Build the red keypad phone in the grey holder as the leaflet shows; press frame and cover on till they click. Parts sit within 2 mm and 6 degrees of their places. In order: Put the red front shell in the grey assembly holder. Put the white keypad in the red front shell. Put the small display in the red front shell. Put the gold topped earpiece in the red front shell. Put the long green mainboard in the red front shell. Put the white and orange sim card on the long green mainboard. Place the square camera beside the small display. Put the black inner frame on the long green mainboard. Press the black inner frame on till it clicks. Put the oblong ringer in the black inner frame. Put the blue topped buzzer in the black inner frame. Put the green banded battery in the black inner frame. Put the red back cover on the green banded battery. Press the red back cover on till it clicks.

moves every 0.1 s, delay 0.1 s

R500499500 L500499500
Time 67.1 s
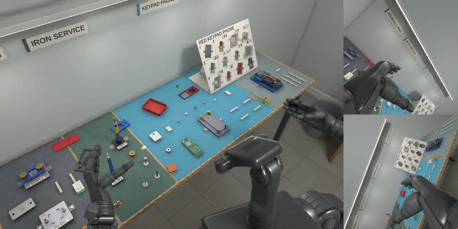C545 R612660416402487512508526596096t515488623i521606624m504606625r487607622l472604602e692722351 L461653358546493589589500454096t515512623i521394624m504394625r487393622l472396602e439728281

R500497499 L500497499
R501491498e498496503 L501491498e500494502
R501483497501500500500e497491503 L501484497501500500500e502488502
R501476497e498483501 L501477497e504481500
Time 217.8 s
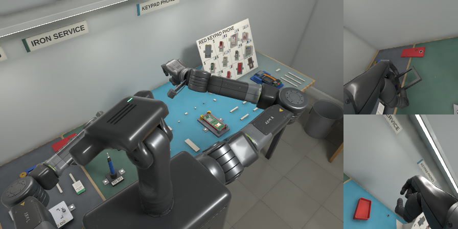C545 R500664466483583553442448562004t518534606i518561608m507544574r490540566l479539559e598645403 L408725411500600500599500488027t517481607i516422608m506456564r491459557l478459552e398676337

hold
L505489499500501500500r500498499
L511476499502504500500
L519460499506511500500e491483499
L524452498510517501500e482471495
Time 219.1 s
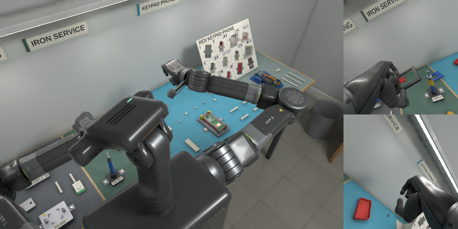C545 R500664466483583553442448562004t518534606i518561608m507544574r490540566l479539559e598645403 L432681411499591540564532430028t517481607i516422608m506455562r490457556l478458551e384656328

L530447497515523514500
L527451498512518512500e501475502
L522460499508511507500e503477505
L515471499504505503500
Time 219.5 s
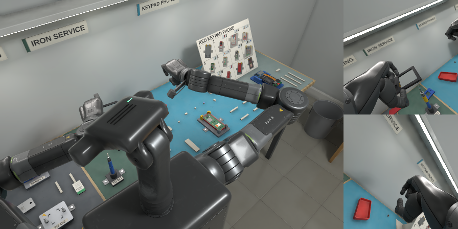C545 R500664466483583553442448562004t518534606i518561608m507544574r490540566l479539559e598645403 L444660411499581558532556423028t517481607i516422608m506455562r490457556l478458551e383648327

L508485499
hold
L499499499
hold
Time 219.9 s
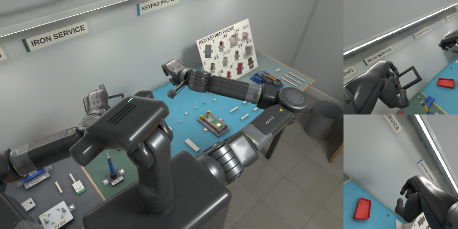C545 R500664466483583553442448562004t518534606i518561608m507544574r490540566l479539559e598645403 L448653411499579561527559424028t517481607i516422608m506455562r490457556l478458551e384644329

hold
B500498500
B500492500
B500483500
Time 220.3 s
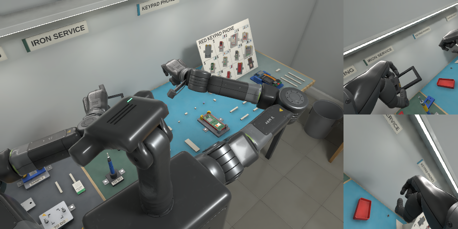C545 R500664466483583553442448562004t518534606i518561608m507544574r490540566l479539559e598645403 L448653411499579561527559424028t517481607i516422608m506455562r490457556l478458551e384644329

B500474500
B500465501
B499458501
B499451501
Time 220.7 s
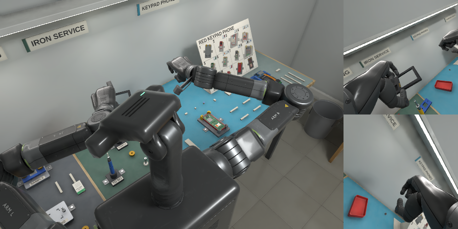C545 R507664471483583554441448562004t518534606i518561608m507544574r490540566l479539559e606645409 L455653417499579561528559424028t517481607i516422608m506455562r490457556l478458551e392644335

B499447500
B500443500
B500439501
B499437501
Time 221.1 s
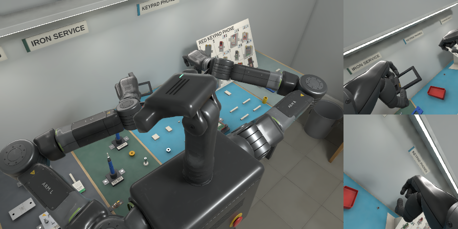C545 R524664485483583553441448562004t518534606i518561608m507544574r490540566l479539559e623644423 L472653430499579561528559424028t517481607i516422608m506455562r490457556l478458551e409644348

B499439501
B499440500
B500443501
B500446501
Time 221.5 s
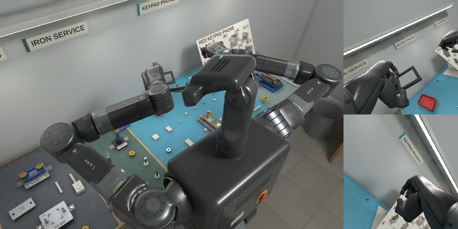C545 R545664501483583553441448562004t518534606i518561608m507544574r490540566l479539559e643645439 L493653446499579561528559424028t517481607i516422608m506455562r490457556l478458551e429644364

B500452501
B499459500
B499466500
B500474500
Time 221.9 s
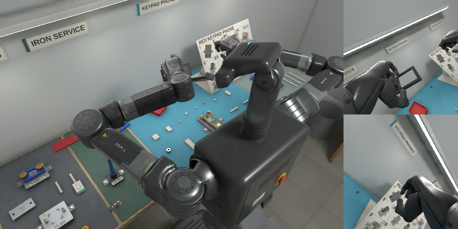C545 R560665514483583553441448562004t518534606i518561608m507544574r490540566l479539559e658645452 L509653459499579561528559424028t517481607i516422608m506455562r490457556l478458551e445644376

B500483500
B500492500
hold
hold
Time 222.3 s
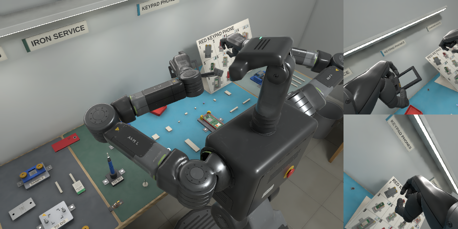C545 R567664519482583553441448562004t518534606i518561608m507544574r490540566l479539559e665645457 L515653464499579561528559424028t517481607i516422608m506455562r490457556l478458551e451644381

hold
hold
hold
hold
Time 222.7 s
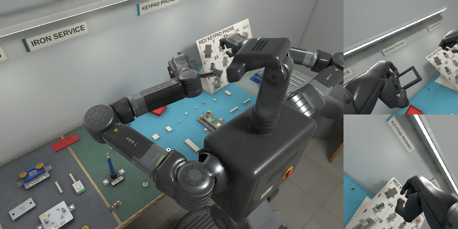C545 R566664518483583553441448562004t518534606i518561608m507544574r490540566l479539559e665645457 L514653463499579561528559424028t517481607i516422608m506455562r490457556l478458551e451644381

Lt499492497i501507499
hold
hold
hold
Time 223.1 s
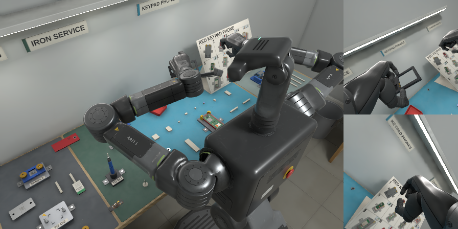C545 R566664519483583553441448562004t518534606i518561608m507544574r490540566l479539559e665645457 L514653464499579561528559424027t517480606i516421609m506455562r490457556l478458551e451644381

L506510499499501501500
L513522500498503502500
L521536500494509505500
L526545501489515509500e507508509
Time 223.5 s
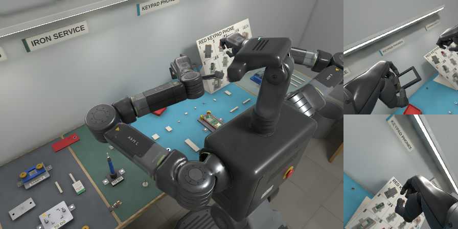C545 R566664519483583553441448562004t518534606i518561608m507544574r490540566l479539559e665645457 L516657464499580560526558423027t516479606i516421609m506455562r490457556l478458551e452646382

L529551502485521512500e507503509
L530552502482525512500t500495498e507500509
L529552502481528511500e507499509
L529551502480530510500
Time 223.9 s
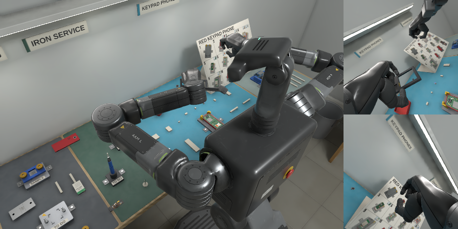C545 R566664519483583553441448562004t518534606i518561608m507544574r490540566l479539559e665645457 L528676464500589545497545411027t516479606i516421609m506455562r490457556l478458551e455648386

L529551502480531508500
L529550503481531506500
L529552503482532503500
L529553503483531501500
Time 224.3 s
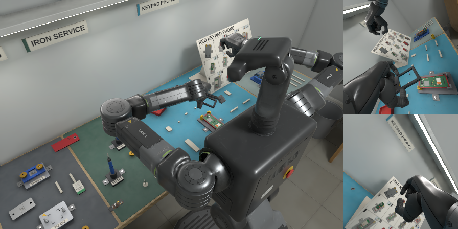C545 R566664519483583553441448562004t518534606i518561608m507544574r490540566l479539559e665645457 L539697464501598519456518412027t517480606i516421609m506455562r490457556l478458551e460647392

L528552503484528499500
L527549503487523499500e533544519
L521539501493514499500e526549510
L515529499497507499500e518541503
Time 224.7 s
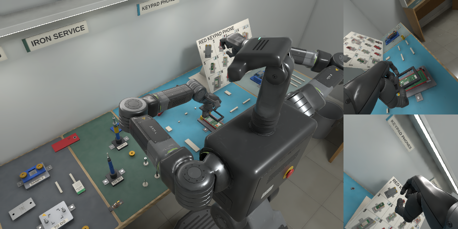C545 R566664519483583553441448562004t518534606i518561608m507544574r490540566l479539559e665645457 L550718465503600496427500432027t517480606i516421609m506455562r490457556l478458551e472656400

L507515499e510522501
Le505509501
hold
hold
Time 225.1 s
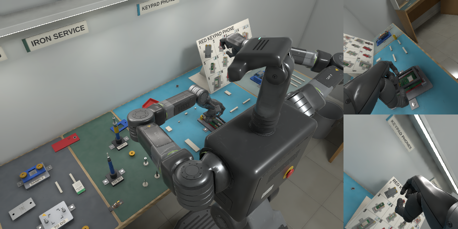C545 R566664519483583553441448562004t518534606i518561608m507544574r490540566l479539559e665645457 L554726465504600493422498437027t517480606i516421609m506455562r490457556l478458551e477667401

hold
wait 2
L498504498500499496500e498515494
L496509497500499492500e496528487
L495512497500499493500e497527488
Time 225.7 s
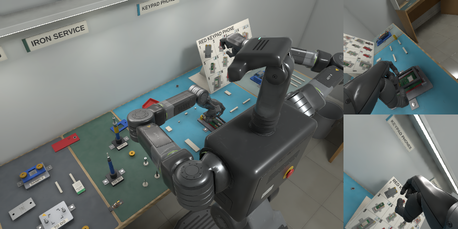C545 R566664519483583553441448562004t518534606i518561608m507544574r490540566l479539559e665645457 L554726465505600493423500437027t517480606i516421609m506455562r490457556l478458551e476669400

L497509499
L500505499500500499500
L500503499
hold
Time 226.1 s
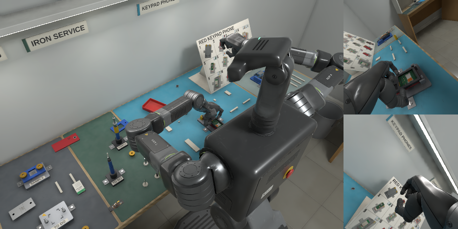C545 R566664519483583553441448562004t518534606i518561608m507544574r490540566l479539559e665645457 L554730464511599493423504436027t517479606i516420609m506455562r490457556l478458551e475676397

hold
Lt500496499i501507498
Lt500499500i500502500
Lt500501500i500499501
Li500498502
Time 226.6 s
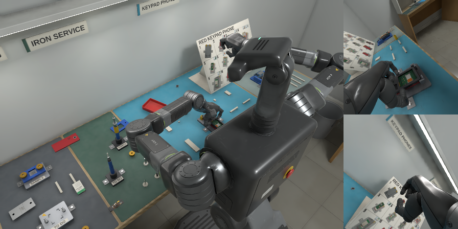C545 R566664519483583553441448562004t518534606i518561608m507544574r490540566l479539559e665645457 L554731464512599493423505436027t517480606i516421609m506455562r490457556l478458551e475676397

Lt499502501i499497504
Lt500502501i500498504
Lt500502501i500499503
hold
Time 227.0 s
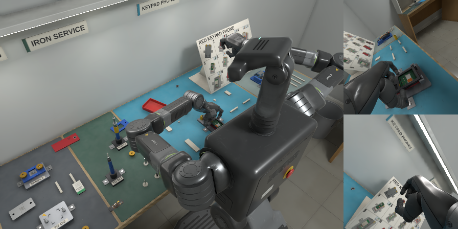C545 R566664519483583553441448562004t518534606i518561608m507544574r490540566l479539559e665645457 L554731464512599493423504436030t516481606i515417613m506455562r490457556l478458551e475676397

L500498499
L500492499
L500487499
L499489499t499502502i500501499m500501502r500501501l500501501
